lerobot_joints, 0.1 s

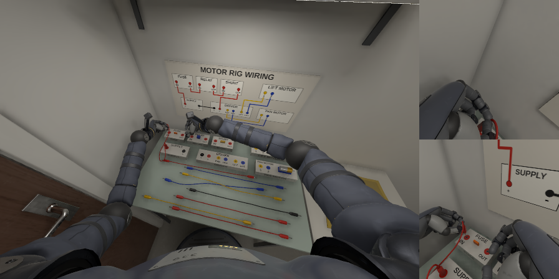R joints 58 16 -77 79 40 -38 79, 610 102 138, -5 63 -78, 100 8 0, 9, tips 17 30 107, 18 64 108, 7 44 74, -10 41 66, -21 39 59. L joints 23 12 -4 74 26 -38 58, 708 219 91, 49 -67 -56, -76 -64 11, 0, tips 15 -41 106, 19 -51 108, 6 -45 62, -10 -43 56, -22 -42 51. Torso joints 751. Base. Camera 126 -3 676, 62 -2 -78, -4 -100 0
{"right_j1.pos": 58.4, "right_j2.pos": 16.4, "right_j3.pos": -77.0, "right_j4.pos": 79.0, "right_j5.pos": 40.2, "right_j6.pos": -38.3, "right_j7.pos": 78.5, "right_grip.pos": 9, "right_thumb_x.pos": 17.4, "right_thumb_y.pos": 29.8, "right_thumb_z.pos": 106.6, "right_index_x.pos": 17.9, "right_index_y.pos": 63.5, "right_index_z.pos": 107.6, "right_middle_x.pos": 6.6, "right_middle_y.pos": 43.6, "right_middle_z.pos": 74.4, "right_ring_x.pos": -9.9, "right_ring_y.pos": 40.6, "right_ring_z.pos": 66.0, "right_little_x.pos": -21.5, "right_little_y.pos": 39.2, "right_little_z.pos": 59.2, "left_j1.pos": 23.4, "left_j2.pos": 11.7, "left_j3.pos": -4.4, "left_j4.pos": 73.8, "left_j5.pos": 25.7, "left_j6.pos": -38.3, "left_j7.pos": 58.1, "left_grip.pos": 0, "left_thumb_x.pos": 14.9, "left_thumb_y.pos": -40.6, "left_thumb_z.pos": 106.5, "left_index_x.pos": 19.1, "left_index_y.pos": -51.2, "left_index_z.pos": 108.3, "left_middle_x.pos": 6.4, "left_middle_y.pos": -45.5, "left_middle_z.pos": 62.5, "left_ring_x.pos": -10.1, "left_ring_y.pos": -42.9, "left_ring_z.pos": 56.3, "left_little_x.pos": -21.7, "left_little_y.pos": -41.6, "left_little_z.pos": 51.2, "t1.pos": 750.9, "forward.pos": 0.0, "left.pos": 0.0, "turn_left.pos": 0.0}

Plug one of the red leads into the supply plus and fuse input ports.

{"right_j1.pos": 58.4, "right_j2.pos": 16.4, "right_j3.pos": -77.0, "right_j4.pos": 79.0, "right_j5.pos": 40.2, "right_j6.pos": -38.3, "right_j7.pos": 78.5, "right_grip.pos": 9, "right_thumb_x.pos": 17.5, "right_thumb_y.pos": 29.4, "right_thumb_z.pos": 106.7, "right_index_x.pos": 17.3, "right_index_y.pos": 63.8, "right_index_z.pos": 108.3, "right_middle_x.pos": 6.6, "right_middle_y.pos": 43.7, "right_middle_z.pos": 74.6, "right_ring_x.pos": -10.0, "right_ring_y.pos": 40.7, "right_ring_z.pos": 66.1, "right_little_x.pos": -20.9, "right_little_y.pos": 39.5, "right_little_z.pos": 58.4, "left_j1.pos": 23.0, "left_j2.pos": 12.3, "left_j3.pos": -6.0, "left_j4.pos": 73.9, "left_j5.pos": 25.3, "left_j6.pos": -37.4, "left_j7.pos": 59.8, "left_grip.pos": 0, "left_thumb_x.pos": 20.2, "left_thumb_y.pos": -56.4, "left_thumb_z.pos": 96.6, "left_index_x.pos": 22.6, "left_index_y.pos": -36.9, "left_index_z.pos": 97.9, "left_middle_x.pos": 6.4, "left_middle_y.pos": -45.5, "left_middle_z.pos": 62.4, "left_ring_x.pos": -10.2, "left_ring_y.pos": -43.1, "left_ring_z.pos": 56.1, "left_little_x.pos": -21.0, "left_little_y.pos": -40.7, "left_little_z.pos": 51.8, "t1.pos": 751.0, "forward.pos": 0.0, "left.pos": 0.0, "turn_left.pos": 0.0}
